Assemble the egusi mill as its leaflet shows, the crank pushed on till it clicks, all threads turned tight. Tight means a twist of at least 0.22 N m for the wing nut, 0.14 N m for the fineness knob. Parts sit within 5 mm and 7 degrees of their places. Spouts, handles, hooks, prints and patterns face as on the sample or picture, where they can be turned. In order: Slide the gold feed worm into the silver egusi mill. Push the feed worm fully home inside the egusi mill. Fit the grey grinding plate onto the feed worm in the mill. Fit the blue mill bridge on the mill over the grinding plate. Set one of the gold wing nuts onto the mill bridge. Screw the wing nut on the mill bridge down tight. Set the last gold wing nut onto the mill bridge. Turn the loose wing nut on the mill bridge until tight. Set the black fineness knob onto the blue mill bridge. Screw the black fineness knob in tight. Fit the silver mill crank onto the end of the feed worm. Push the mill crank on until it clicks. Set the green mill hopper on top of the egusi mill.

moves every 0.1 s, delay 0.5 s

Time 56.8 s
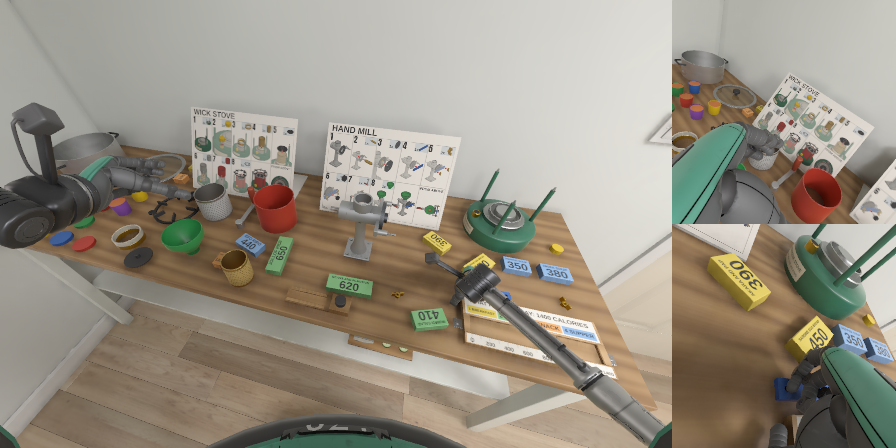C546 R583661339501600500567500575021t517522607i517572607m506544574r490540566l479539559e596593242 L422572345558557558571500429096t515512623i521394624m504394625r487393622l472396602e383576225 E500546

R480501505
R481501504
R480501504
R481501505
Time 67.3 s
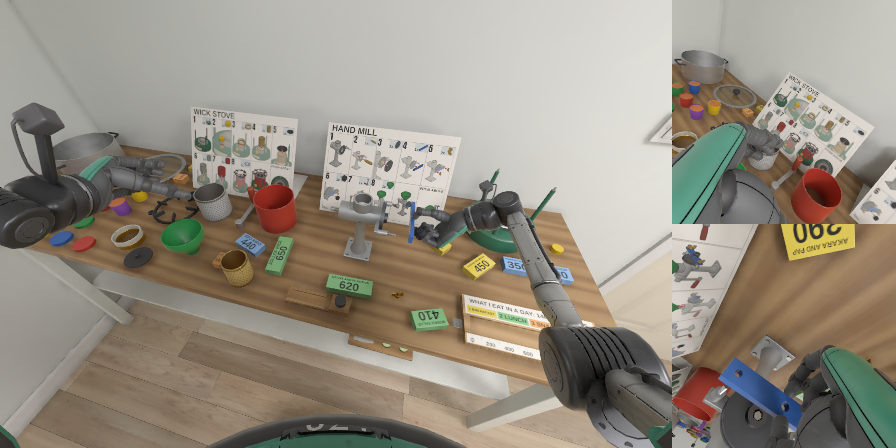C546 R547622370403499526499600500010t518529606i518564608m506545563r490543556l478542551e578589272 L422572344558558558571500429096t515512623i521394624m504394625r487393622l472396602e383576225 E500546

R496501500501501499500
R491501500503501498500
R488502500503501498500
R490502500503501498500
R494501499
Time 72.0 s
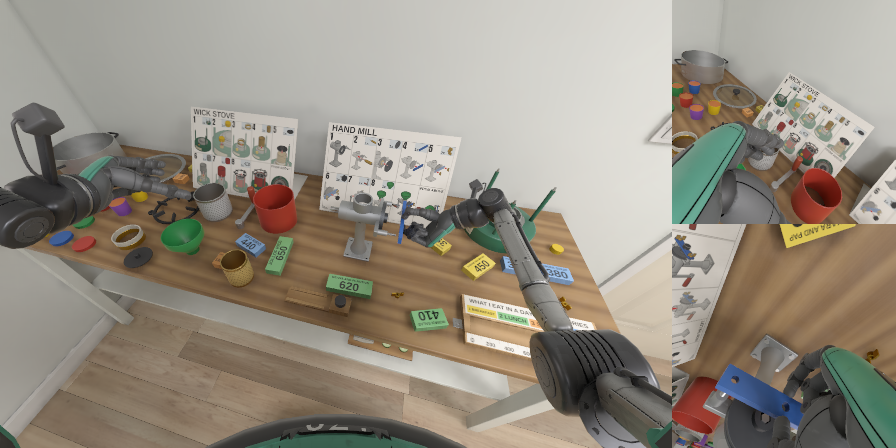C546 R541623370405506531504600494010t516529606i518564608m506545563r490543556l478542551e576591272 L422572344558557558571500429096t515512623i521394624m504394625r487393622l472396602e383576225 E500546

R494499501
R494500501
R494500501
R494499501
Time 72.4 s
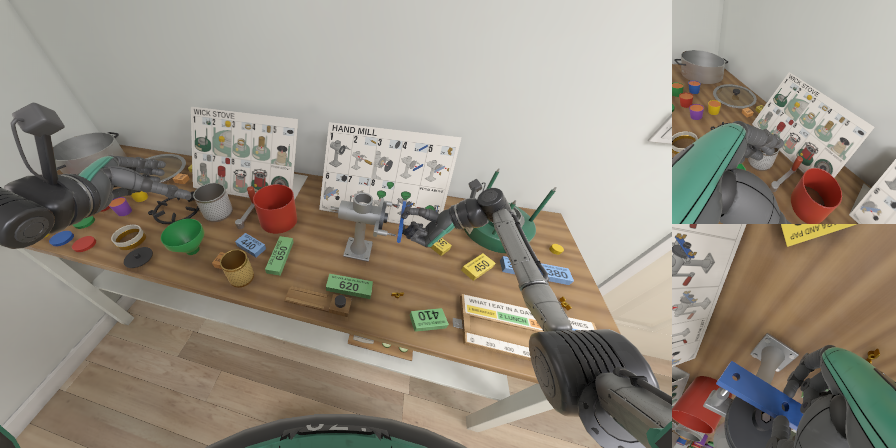C546 R541623371405506531504600494010t517529606i518564608m506545563r490543556l478542551e575591272 L422572345558557558571500429096t515512623i521394624m504394625r487393622l472396602e383576225 E500546

R493499502
R493499502
R500499500
hold
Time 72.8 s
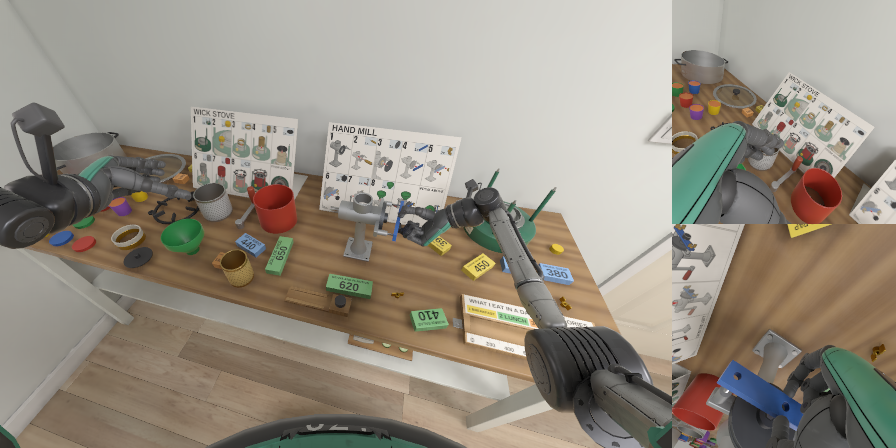C546 R538623371405504531502600493010t517529606i518564608m506545563r490543556l478542551e574590273 L422572344558558558571500429096t515512623i521394624m504394625r487393622l472396602e383576225 E500546

hold
hold
hold
hold
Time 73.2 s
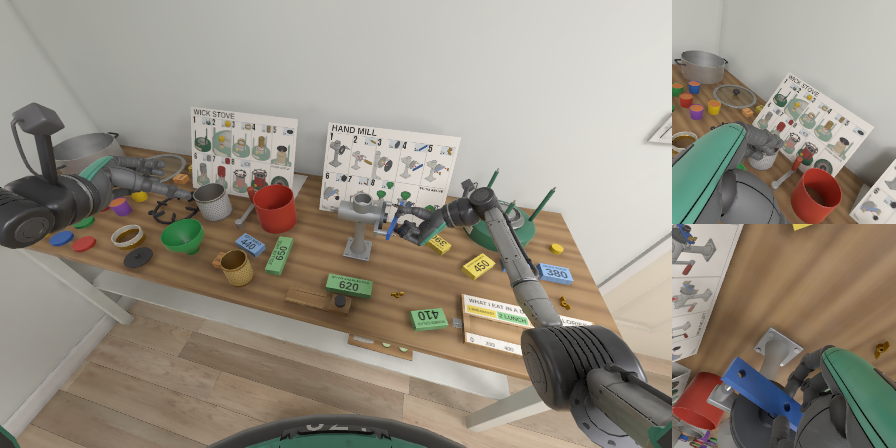C546 R537623372405504531502600493010t517529606i518564608m506545563r490543556l478542551e573591273 L422572345558557558571500429096t515512623i521394624m504394625r487393622l472396602e382576225 E500546

R504500500
R509500498
R512500497
R510500497
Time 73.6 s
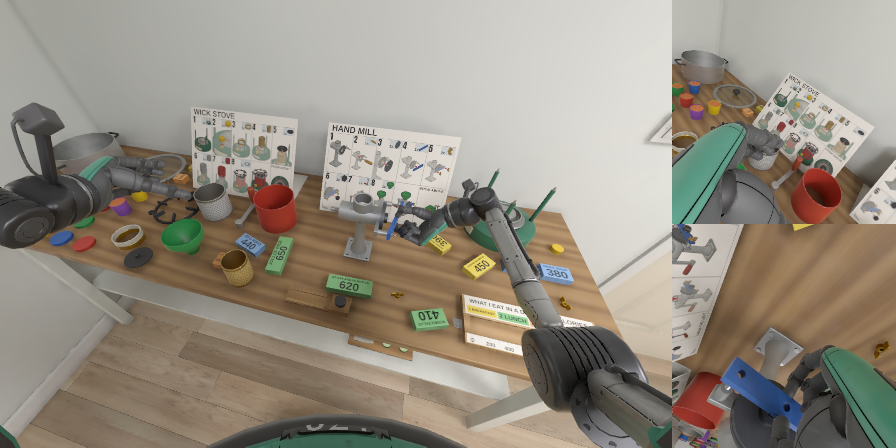C546 R537623372405504531502600493010t517529606i518564608m506545563r490543556l478542551e574591273 L422572345558557558571500429096t515512623i521394624m504394625r487393622l472396602e383576225 E500546

R506499499
hold
R500499500
hold
hold
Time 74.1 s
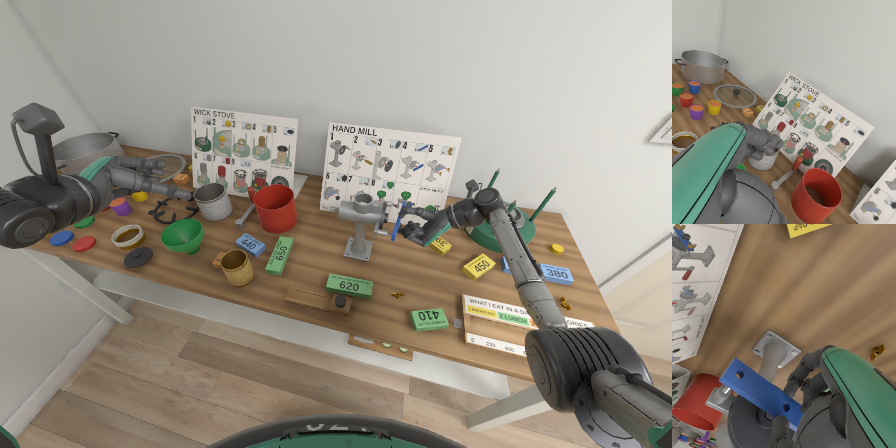C546 R539623371405504531502600493010t517529606i518564608m506545563r490543556l478542551e575590272 L422572345558557558571500429096t515512623i521394624m504394625r487393622l472396602e383576225 E500546

R500499500501497499500
R500500500502493498500
R500500500503492498500
R500500500503493498500
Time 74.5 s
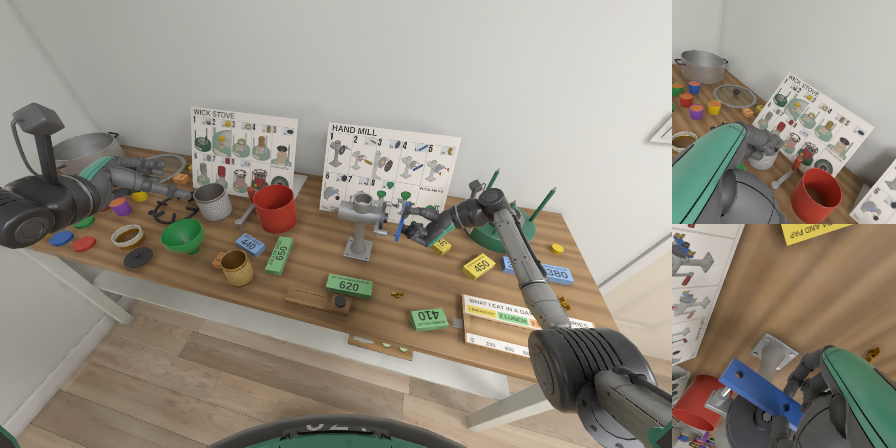C546 R541623371405504531502600493010t517529606i518564608m506545563r490543556l478542551e575590272 L422572344558557558571500429096t515512623i521394624m504394625r487393622l472396602e383576225 E500546

R500499500502496498500
Rt502511496
R500499499
hold
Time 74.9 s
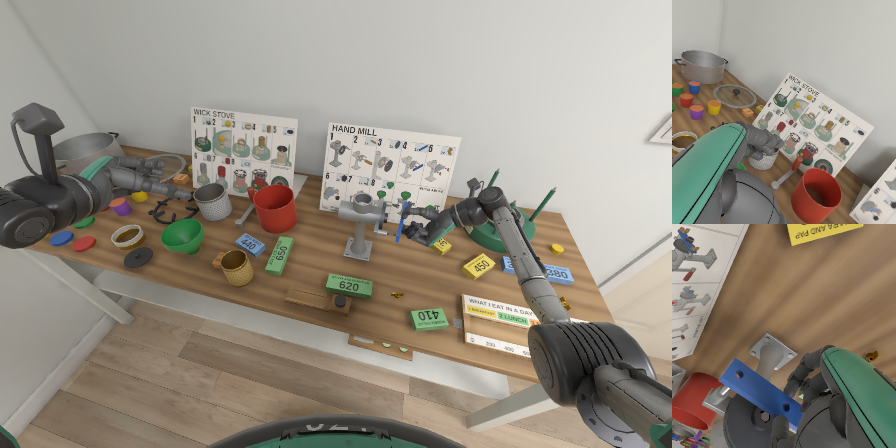C546 R541623371403505525504600495010t517529606i518564608m506545563r490543556l478542551e575589274 L422572345558557558571500429096t515512623i521394624m504394625r487393622l472396602e383576225 E500546

hold
R499499500
R497499501500499501500
R495498501501499501500
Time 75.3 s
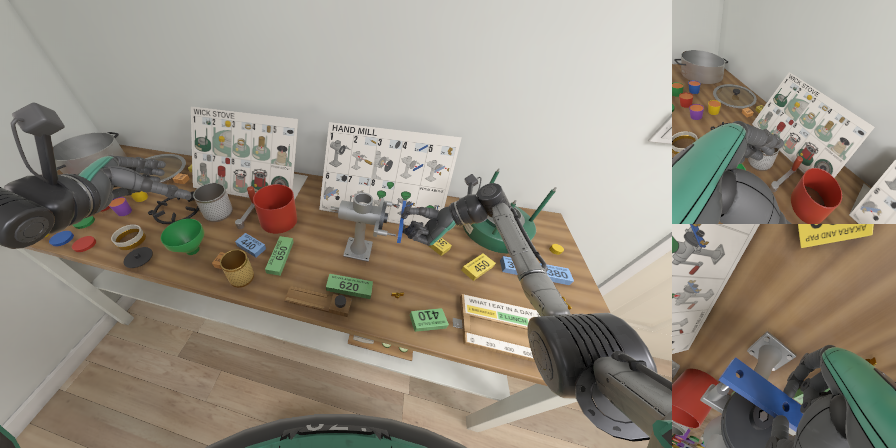C546 R541623370402506521506600498010t518529607i518564608m506545563r490543556l478542551e576587276 L422572344558557558571500429096t515512623i521394624m504394625r487393622l472396602e383576225 E500546

R494498501
R494499501
R500499500
hold
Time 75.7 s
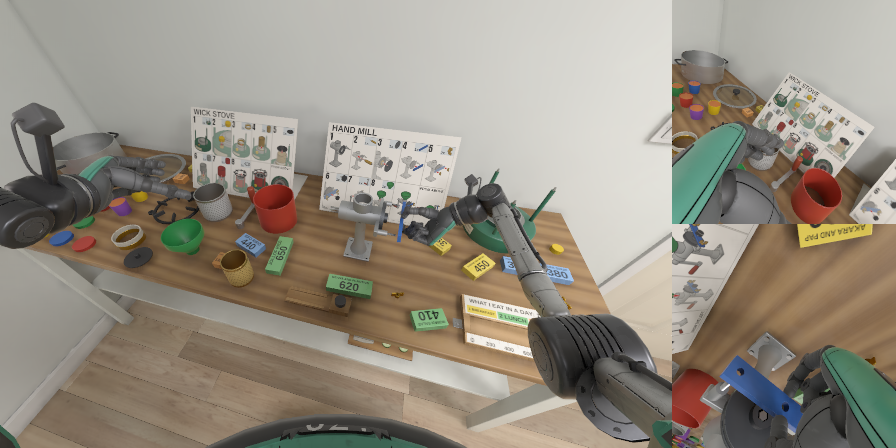C546 R541623370402506521506600498010t518529607i518564608m506545563r490543556l478542551e576588275 L422572344558557558571500429096t515512623i521394624m504394625r487393622l472396602e383576225 E500546

hold
R499500500
hold
hold
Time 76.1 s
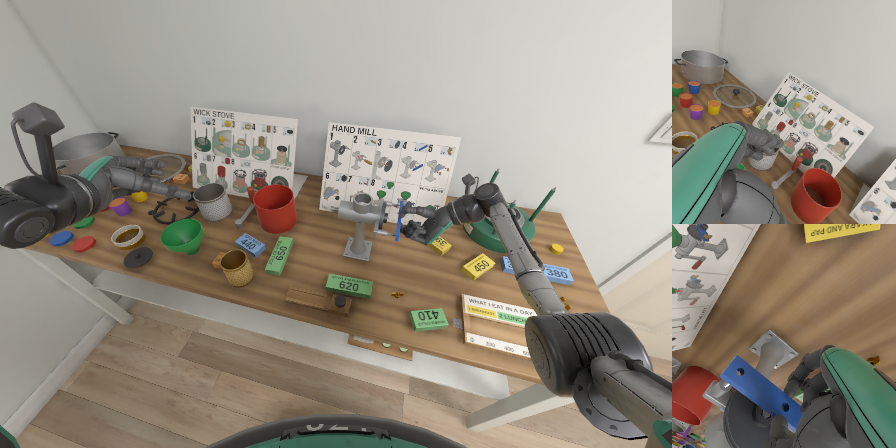C546 R539623371402506520505600499010t519529607i518563608m506545563r490543556l478542551e575588276 L422572345558558558571500429096t515512623i521394624m504394625r487393622l472396602e382576225 E500546

hold
R499499500
R497499500
R496499501
R500499500
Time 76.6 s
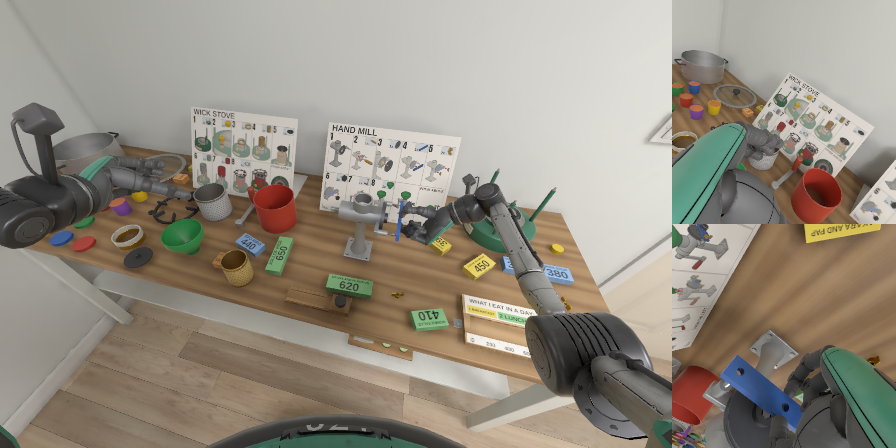C546 R540623371402505520505600499010t519529607i518563608m506545563r490543556l478542551e575587276 L422572344558557558571500429096t515512623i521394624m504394625r487393622l472396602e383576225 E500546

hold
hold
hold
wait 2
R503500499t500512495i502487494
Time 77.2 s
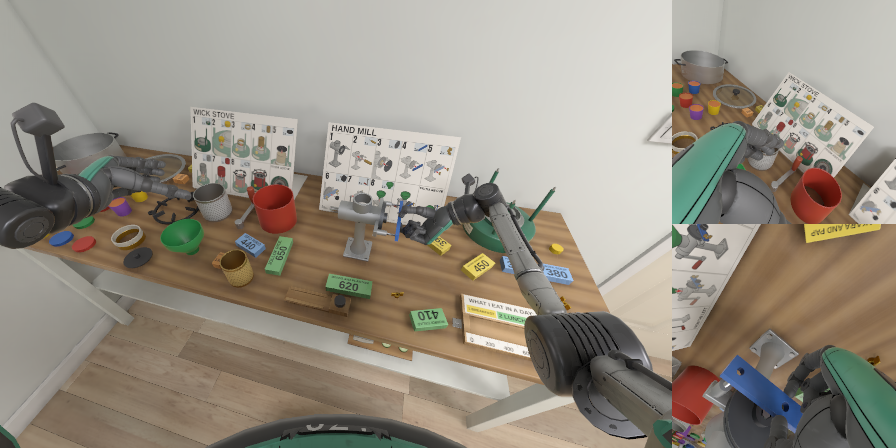C546 R539623371402505520505600499010t519529607i518563608m506545563r490543556l478542551e574587276 L422572345558558558571500429096t515512623i521394624m504394625r487393622l472396602e382576225 E500546

R505500498
R505500498
hold
hold
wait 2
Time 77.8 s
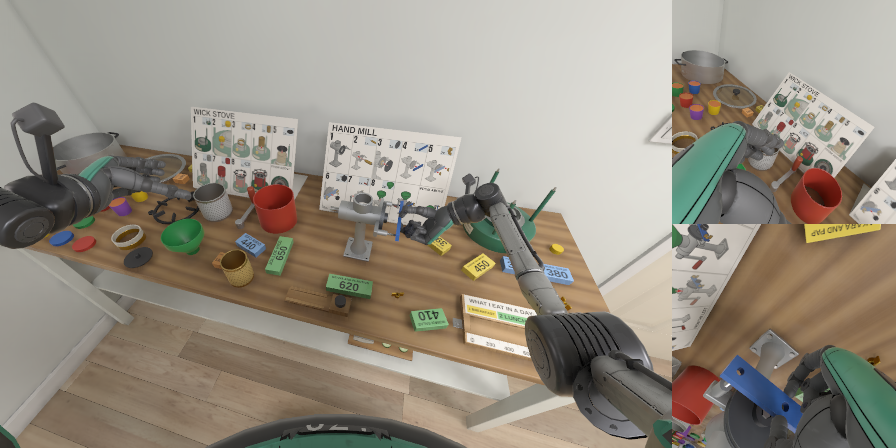C546 R540623371402505520505600499010t519529607i518563608m506545563r490543556l478542551e575587276 L422572345558558558571500429096t515512623i521394624m504394625r487393622l472396602e383576225 E500546

R499500500502501500500
R497501501504501500500
R495501501504501500500
R494500501
R494500501
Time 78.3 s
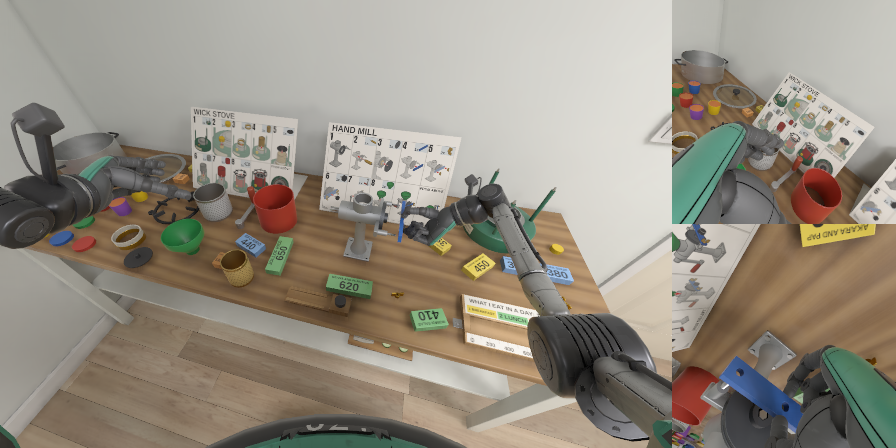C546 R541623370402505520505600499010t518529607i518563608m506545563r490543556l478542551e575588276 L422572344558557558571500429096t515512623i521394624m504394625r487393622l472396602e383576225 E500546

R500499500
hold
hold
R499500500
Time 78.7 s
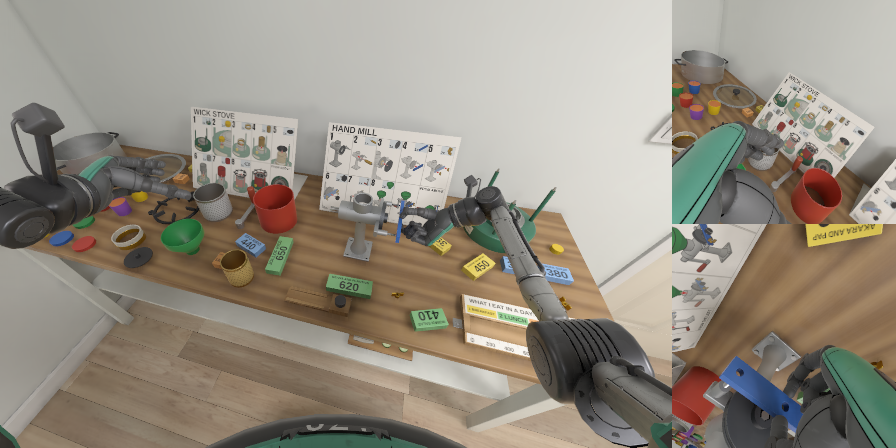C546 R540623371402505521505600503010t518529607i518563608m506545563r490543556l478542551e575589274 L422572345558557558571500429096t515512623i521394624m504394625r487393622l472396602e383576225 E500546

hold
hold
hold
R498499500
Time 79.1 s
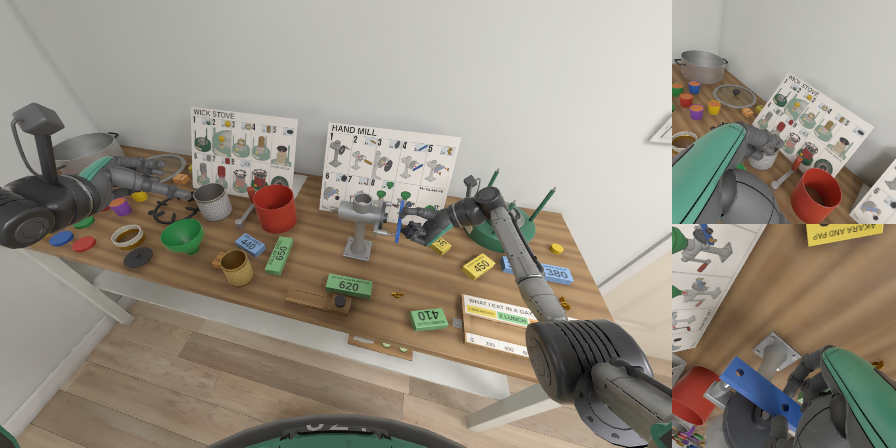C546 R540623371402504521505600503010t518529607i518563608m506545563r490543556l478542551e575589274 L422572345558558558571500429096t515512623i521394624m504394625r487393622l472396602e383576225 E500546

R497499500
R496499500
R500499500
hold
R500499500
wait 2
